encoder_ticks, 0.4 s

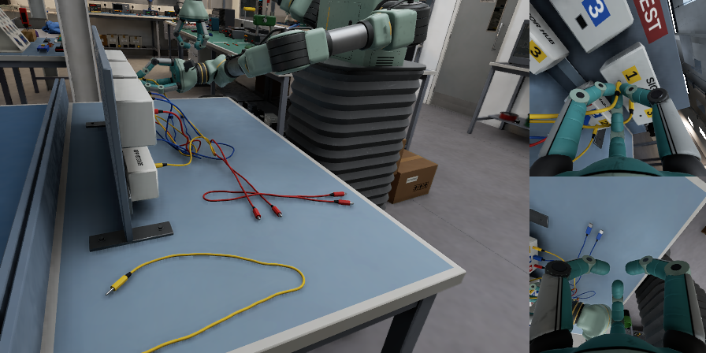R joints 118 44 -114 97 -102 101 23, 506 -265 231, 0 0 -100, -99 11 0, 26, tips 0 -21 132, 18 10 133, -18 11 133. L joints 79 3 -106 79 23 -98 -43, 713 -39 175, 100 5 -9, 9 0 100, 3, tips 0 11 146, 10 -6 146, -5 -4 145. Torso joints 402. Base. Camera 828 945 384, -42 -79 -46, -90 43 8
3395,2547,746,3155,887,3196,2311,26,0,-21,132,18,10,133,-18,11,133,2944,2078,846,2950,2315,938,1556,3,0,11,146,10,-6,146,-5,-4,145,402,0,0,2048

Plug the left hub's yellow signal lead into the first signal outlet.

3394,2546,746,3153,888,3196,2310,26,0,-21,132,17,11,132,-18,10,132,2943,2073,848,2937,2314,943,1557,0,0,-2,139,-6,4,136,10,6,134,402,0,0,2048
